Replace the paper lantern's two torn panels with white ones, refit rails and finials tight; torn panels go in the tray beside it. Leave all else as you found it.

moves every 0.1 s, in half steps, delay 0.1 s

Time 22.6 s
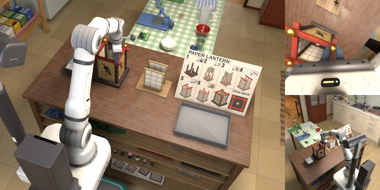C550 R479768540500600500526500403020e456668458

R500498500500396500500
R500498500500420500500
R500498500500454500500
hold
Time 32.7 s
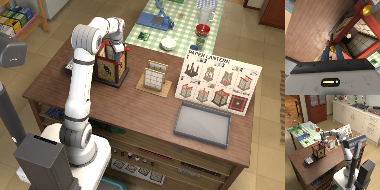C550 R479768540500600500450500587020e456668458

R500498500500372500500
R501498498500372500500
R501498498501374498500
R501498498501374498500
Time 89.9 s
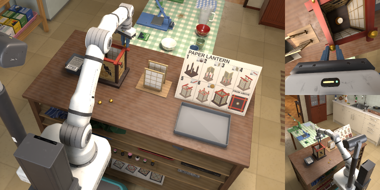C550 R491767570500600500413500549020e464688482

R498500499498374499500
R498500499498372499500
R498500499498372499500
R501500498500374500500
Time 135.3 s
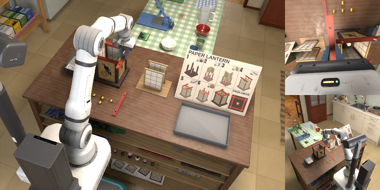C550 R490762534499600500406499535017e459667455

R524580397
R522588405
R520596411
R517602419
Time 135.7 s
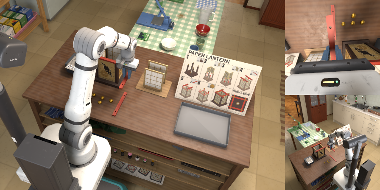C550 R495779513499600500406499535017e461664447

R516608430
R514614443
R511614460
R507606474
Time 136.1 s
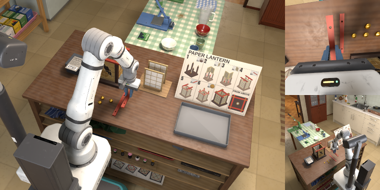C550 R498802500499600500406499535017e467667451

R503586488
R500566496
R500542500
R500524500
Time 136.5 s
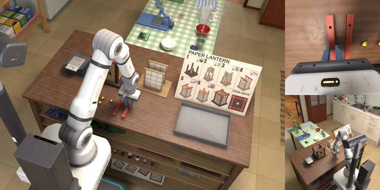C550 R499819497499600499406500535017e475675461

R500508500
hold
hold
R500500500
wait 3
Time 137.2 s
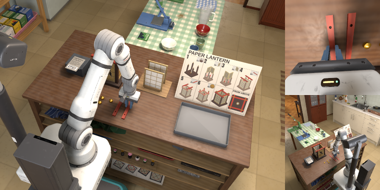C550 R499820497499600500406500535017e477677463

R500500500500500500523
hold
hold
hold
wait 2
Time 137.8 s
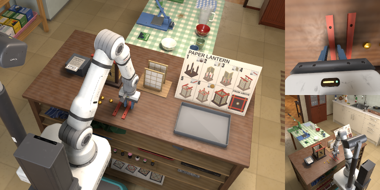C550 R499820497499600500406500535035e477677463

R500494500
R500480500
R497456501500496500500
R495428504500488500500
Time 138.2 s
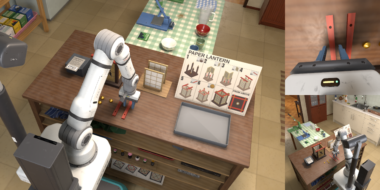C550 R499819498499600500406500535040e476676462

R490406513500472500500
R482392524500450500500
R472388537500434500500
R465388549500428500500
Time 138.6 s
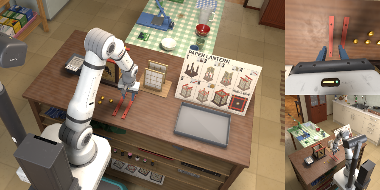C550 R497801500500600500401500516040e468667452

R458394556500426500500
R454400563499426502500
R449406570499426502500
R448412576500428500500
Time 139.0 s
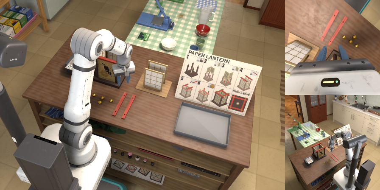C550 R489779511500600500406500465040e458662444

R444418578500426500500
R440422581500426500500
R440432585501430503500
R439444587501440503500
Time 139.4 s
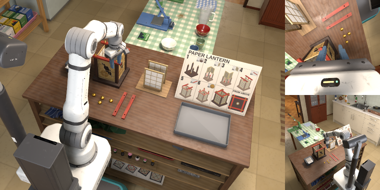C550 R478762527500600499436500423040e453662446

R443462580502454501500
R454486563500474500500
R469510542
R485534521
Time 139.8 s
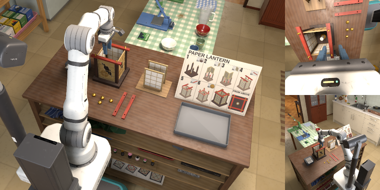C550 R466754542500600499465499406040e450665455

R495540508
R499532502
R500518500
hold
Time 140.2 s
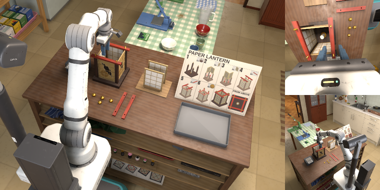C550 R464760545500600499465499406040e450668459

hold
hold
R500518500
R502536501
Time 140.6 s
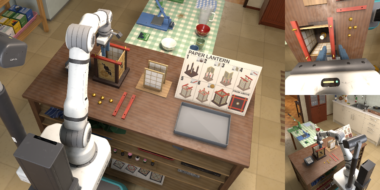C550 R464761545500600499465499406040e450668459

R502552501
R501554498
R499542497
R500526500
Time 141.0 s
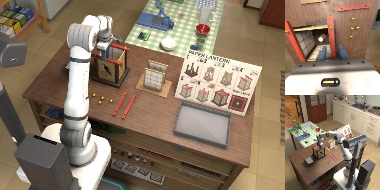C550 R464772545500600499465499406040e451670463

hold
R500502500
hold
R500500500502500501460
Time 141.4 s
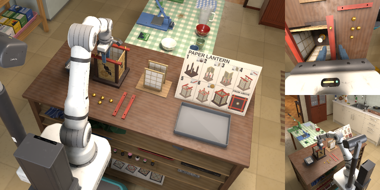C550 R464774545500600499465499406040e451671464

R500500500
hold
hold
hold
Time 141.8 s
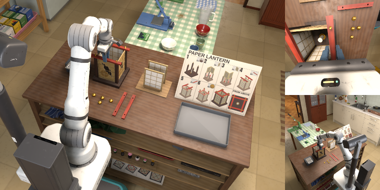C550 R464774545499600500465500406018e451671464

hold
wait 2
R500480500
R500460500
R501444498
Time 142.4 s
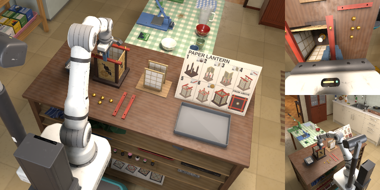C550 R464772545499600500465500406017e451670463

R507444493
R525458475
R547476454
R572498430
